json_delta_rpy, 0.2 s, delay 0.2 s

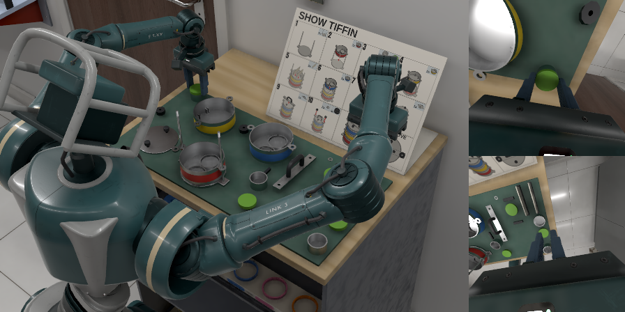R 515 -332 200, 1 0 -100, 0 -100 0, 16. L 614 278 46, 1 0 -100, 1 100 0, 43. Base. Camera -457 -809 1177, 55 49 -68, 63 -78 -6

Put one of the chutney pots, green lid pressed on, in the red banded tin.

{"left": {"position": {"x": 0.5, "y": 0.1, "z": 30.6}, "rotation": {"roll": 0.2, "pitch": -0.4, "yaw": 0.1}, "grip": 0.29}}
